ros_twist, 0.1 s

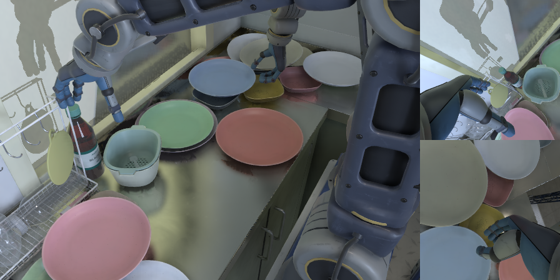R 580 -380 85, 68 18 -71, -68 -18 -71, 24, tips 12 21 104, 18 58 106, 3 58 105, -11 58 102. L 628 159 285, 0 0 -100, -100 0 0, 81, tips 13 10 103, 18 -89 104, 3 -89 105, -11 -90 102. Camera 204 473 654, 40 -62 -67, -85 -53 -1

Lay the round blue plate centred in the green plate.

right_twist: {linear: {x: 0.023, y: -0.003, z: -0.069}, angular: {x: -0.05, y: 0.08, z: 0.00}}
right_gripper: {position: 0.024}
right_thumb: {thumb_x: 0.000, thumb_y: 0.000, thumb_z: 0.000}
right_index: {index_x: 0.000, index_y: 0.000, index_z: 0.000}
right_middle: {middle_x: 0.000, middle_y: 0.000, middle_z: 0.000}
right_ring: {ring_x: 0.000, ring_y: 0.000, ring_z: 0.000}
left_twist: {linear: {x: 0.000, y: 0.000, z: 0.000}, angular: {x: 0.00, y: 0.00, z: 0.00}}
left_gripper: {position: 0.081}
left_thumb: {thumb_x: 0.000, thumb_y: 0.000, thumb_z: 0.000}
left_index: {index_x: 0.000, index_y: 0.000, index_z: 0.000}
left_middle: {middle_x: 0.000, middle_y: 0.000, middle_z: 0.000}
left_ring: {ring_x: 0.000, ring_y: 0.000, ring_z: 0.000}
